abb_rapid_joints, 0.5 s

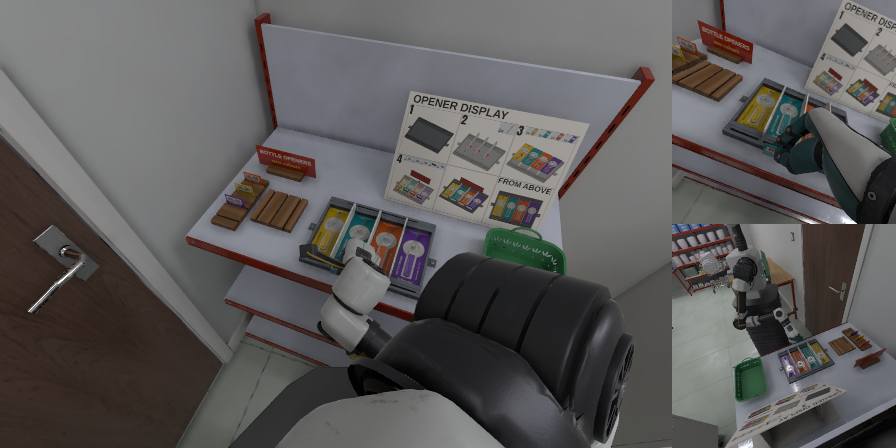R joints -29 10 128 -26 -72 84, 293 -340 914, 32 8 -94, 36 -93 5, 0, tips 15 38 125, 24 51 126, 6 52 125, -10 43 56, -22 42 51. Torso joints 446. Base. Head -46 51. Camera 41 -59 1543, 43 -45 -78, -72 -69 0
MoveAbsJ [-29.0,9.8,128.0,-26.5,-72.4,84.2], vmax, fine, tool0;
g_MoveTo 0.0;
Set_thumb [15.0,38.4,124.6];
Set_index [24.2,50.7,125.7];
Set_middle [6.3,52.2,125.3];
Set_ring [-10.3,43.0,55.7];
Set_little [-22.2,42.1,50.8];
Set_torso [445.7];
Set_base [0.0,0.0,0.0];
Set_head [-46.4,51.1];

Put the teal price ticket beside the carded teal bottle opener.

MoveAbsJ [-26.1,13.0,127.0,-23.1,-77.1,84.4], vmax, fine, tool0;
Set_thumb [17.6,54.2,118.7];
Set_index [21.8,42.8,122.6];
Set_middle [5.4,45.6,122.1];
Set_ring [-10.6,42.3,56.2];
Set_little [-21.6,41.7,50.9];
